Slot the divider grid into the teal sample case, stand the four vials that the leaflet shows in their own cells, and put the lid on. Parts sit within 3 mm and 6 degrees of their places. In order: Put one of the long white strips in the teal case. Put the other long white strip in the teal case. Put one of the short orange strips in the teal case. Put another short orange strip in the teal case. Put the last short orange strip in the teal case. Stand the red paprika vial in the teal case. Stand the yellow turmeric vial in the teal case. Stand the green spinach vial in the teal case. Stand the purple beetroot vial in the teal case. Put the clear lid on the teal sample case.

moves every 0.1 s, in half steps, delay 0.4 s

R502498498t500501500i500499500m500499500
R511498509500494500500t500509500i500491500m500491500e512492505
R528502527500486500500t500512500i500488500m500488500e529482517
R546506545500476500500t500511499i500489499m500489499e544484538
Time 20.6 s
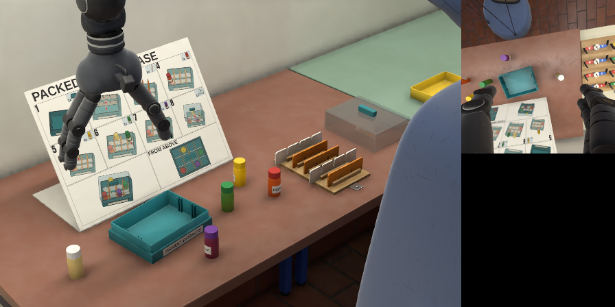C531 R446667539500600499412500453153t500408677i515590678m485590678e550568575

R561512558500468500500t500508499i500490499m500490499e555492556
R568518567500466500500t500506500i500489500m500489500e562496560
R568522569500466500500t500506500i500488500m500488500e563496556
R566520567500464500500t500506500i500488500m500488500e563496552
R566520567500464500500t500507500i500488500m500488500e562496548
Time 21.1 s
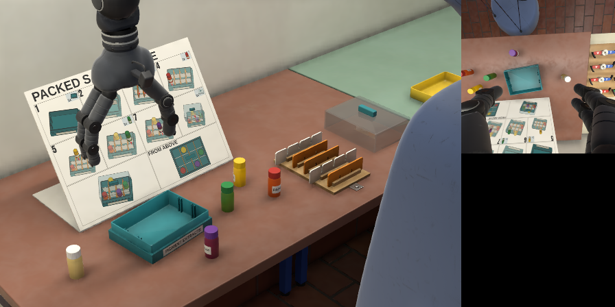C531 R453668546500600500419500441133t500421677i515576678m485576678e555565579

R566522567500464498500t500508500i500488500m500488500
R566524567500464498500t500509500i500488500m500488500
R564524564500466500500t500509500i500488500m500488500
R564524564500466500500t500509500i500488500m500488500e561500536
R564524564500464498500t500509500i500488500m500488500e557498530
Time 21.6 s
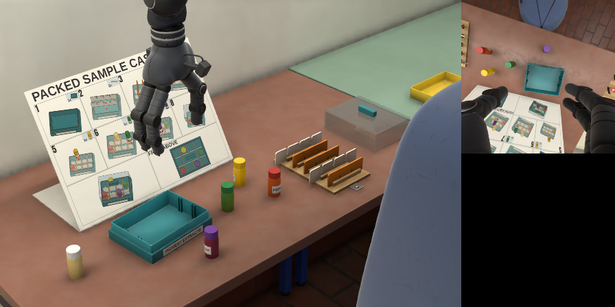C531 R471674566500600500443499418105t500432677i515558678m485558678e573563594

R564524564500464498500t500510500i500488500m500488500e557500530
R562526564502466500500t500511500i500488500m500488500e557502530
R562528564502464500500t500512500i500488500m500488500e558504528
R564528566500464498500t500512500i500488500m500488500e556506528
R562526564500464498500t500512500i500488500m500488500e556506526
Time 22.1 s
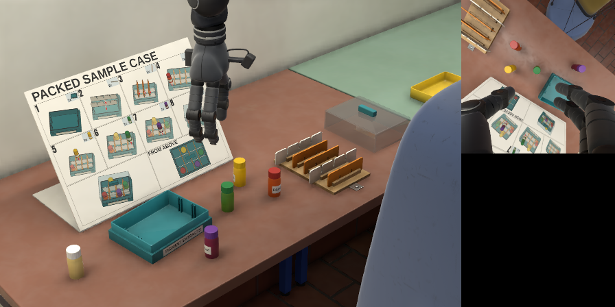C531 R489682584500600499474499403072t500446677i515540678m485540678e591563605

R562526564502464500500t500512500i500488500m500488500e556506524
R562530564502466500500t500513500i500495500m500495500e554508521
R562530564500466500500t500513500i500495500m500495500e552510521
R562532562500464500500t500513500i500497500m500497500e550512519
R562534562502464500500t500503499i500496499m500496499
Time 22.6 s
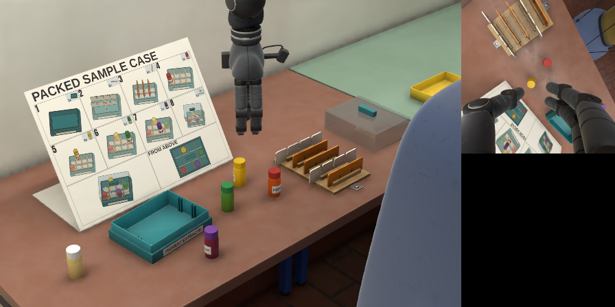C531 R506690603500600499509499400036t500464677i515522678m485522678e607563612

R562534562502464500500t500511495i500489496m500489496
R558538560500464500500t500503499i500498499m500498499e545530529
R555542558502466498500t500511497i500494498m500494498e548556541
R544542546502472498500t500516494i500490496m500490496e540560540
R531540529502478500500t500497501i500502501m500502501e526544527
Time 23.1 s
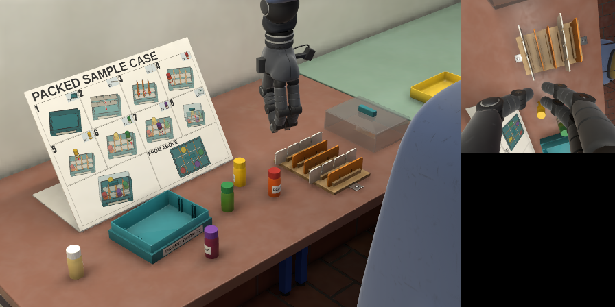C531 R523700621500600500541500409013t500480676i515515678m485515678e622565618

R515524511502486500500t500492504i500508503m500508503
R504508500
hold
hold
hold
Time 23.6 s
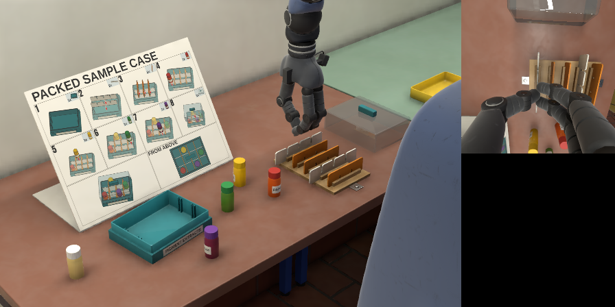C531 R536711634500600500564500423000t500489673i515508676m485508676e634576626

hold
hold
R498494496
hold
R498496496
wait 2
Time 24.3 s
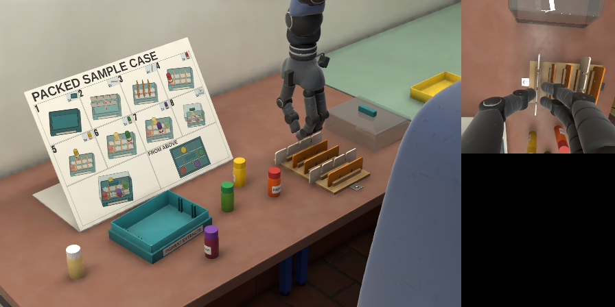C531 R536712635500600500565500424008t500484676i515514678m485514678e634577626

R498516502
R498534504500498498500
R500538504
R498530500500500500500e500536518
R500516498e506532517
hold
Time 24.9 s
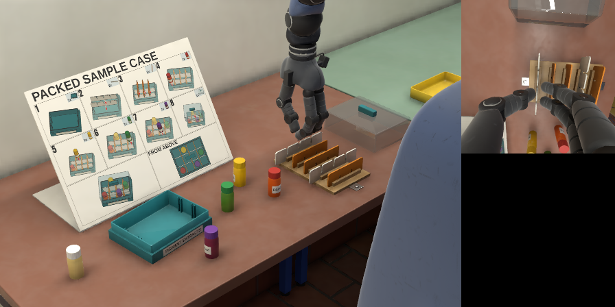C531 R535712635500600500565500424008t500484676i515514678m485515678e634577627

hold
hold
Rt500503500i500496500m500496500
Rt500504500
Rt500504500i500495500m500495500
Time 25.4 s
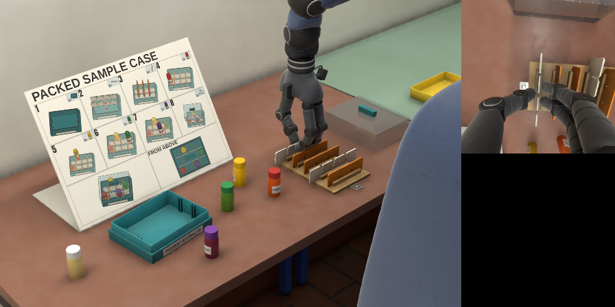C531 R535720635500600500565500424008t500484676i515515678m485515678e633583630

Rt500504500i500495500m500495500
Rt500499500i500499500m500499500
Rt500507497i500495498m500495498
Rt500515493i500490495m500490495
Rt500521490i500486493m500486493
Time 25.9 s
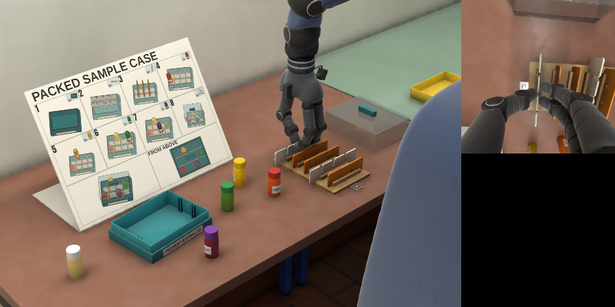C531 R535720635500600500565500424002t500487676i515512678m485511678e633583630

R498494498t500519490i500486493m500486493
R498470498t500519490i500485493m500485493
R496442496
R482420480500498500500
R461418464e478456476
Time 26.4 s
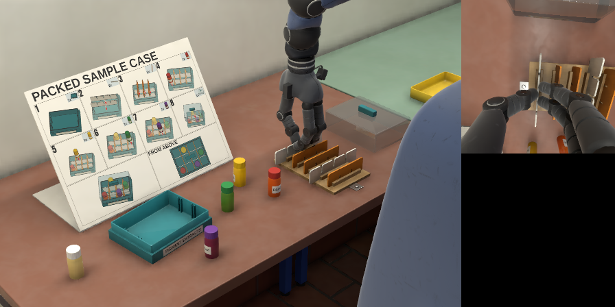C531 R535720635500600500565500424000t500489676i515509678m485509678e633583630

R441434448500498498500e452462475
R424456434500496498500e434478479
R417472428500496500500e426488481
R417480426500496500500e424494481
R419486426500496500500e422500480
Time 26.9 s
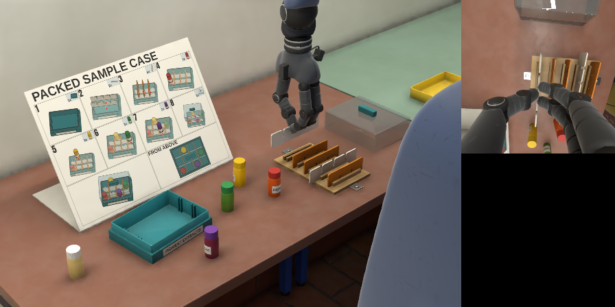C531 R531705632500600500566500425000t500490676i515509677m485509677e632575625

R417490424e420502478
R417494426500496502500e418506478
R417498426e416508476
R417500424498496500500e414510472
R417504424498496500500e415514468
